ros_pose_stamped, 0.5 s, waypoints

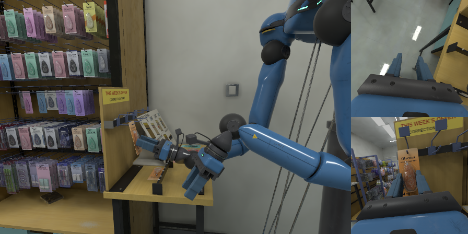R 640 -11 203, 94 3 34, 2 -100 5, 36. L 429 195 117, 55 14 -82, 24 -97 0, 40. Base. Camera 384 719 410, 15 -98 -14, -99 -15 -2
right_pose: {position: {x: 0.6400, y: -0.0105, z: 0.2027}, orientation: {x: 0.574, y: 0.025, z: 0.819, w: 0.008}}
right_gripper: {position: 0.0356}
left_pose: {position: {x: 0.4293, y: 0.1953, z: 0.1175}, orientation: {x: -0.948, y: -0.115, z: -0.296, w: 0.036}}
left_gripper: {position: 0.0400}
base: {forward: 0.0000, left: 0.0000, turn_left: 0.000}

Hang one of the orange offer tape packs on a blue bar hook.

right_pose: {position: {x: 0.6634, y: -0.0099, z: 0.1988}, orientation: {x: 0.540, y: 0.026, z: 0.841, w: 0.010}}
right_gripper: {position: 0.0004}
left_pose: {position: {x: 0.4294, y: 0.1954, z: 0.1174}, orientation: {x: -0.948, y: -0.115, z: -0.296, w: 0.036}}
